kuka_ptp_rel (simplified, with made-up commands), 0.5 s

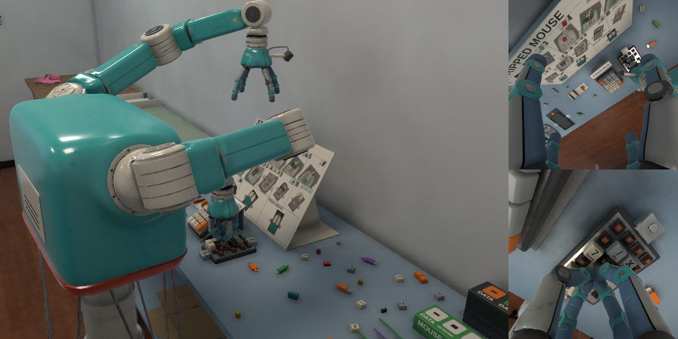R joints 97 12 -103 94 -89 60 15, 343 36 41, 2 0 -100, -9 -100 0, 0, tips 0 -6 121, 6 0 120, 0 5 120, -6 0 120. L joints 110 39 -72 65 -71 106 -37, 511 127 406, 0 0 -100, 0 -100 0, 126, tips 0 73 123, 73 0 123, 0 -73 123, -73 0 123. Torso joints 438. Base. Camera -262 -961 702, 54 76 -37, 82 -57 1

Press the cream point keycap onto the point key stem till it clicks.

R: PTP_REL {A1 3.89, A2 13.16, A3 0.63, A4 11.08, A5 2.24, A6 0.46, A7 -2.52}
R: GRIP(29.1)
R: SET_thumb({thumb_x 0.0, thumb_y -34.1, thumb_z 15.8})
R: SET_index({index_x 42.4, index_y 0.0, index_z 24.4})
R: SET_middle({middle_x 0.0, middle_y 42.8, middle_z 24.4})
R: SET_ring({ring_x -40.7, ring_y 0.0, ring_z 23.2})
L: PTP_REL {A1 0.04, A2 0.11, A3 0.03, A4 0.33, A5 0.06, A6 -0.03, A7 0.25}
